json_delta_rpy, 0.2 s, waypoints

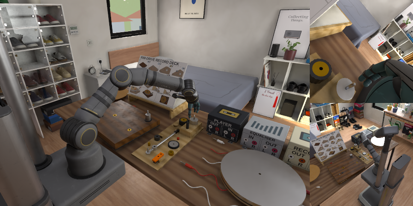R 626 -153 906, -1 0 -100, 100 8 -1, 60, tips 13 3 105, 18 76 105, 3 76 105. Base. Camera -183 -587 1417, 67 59 -44, 65 -76 -2

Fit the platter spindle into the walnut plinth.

{"arm": {"position": {"x": 33.2, "y": 7.5, "z": -36.0}, "rotation": {"roll": 0.1, "pitch": -0.7, "yaw": 0.3}, "thumb": {"thumb_x": 0.1, "thumb_y": 0.2, "thumb_z": -0.7}, "index": {"index_x": 0.0, "index_y": 0.3, "index_z": -0.2}, "middle": {"middle_x": 0.0, "middle_y": 0.5, "middle_z": 0.0}}, "base": {"forward": -0.1, "left": -0.1, "turn_left": 0.0}}
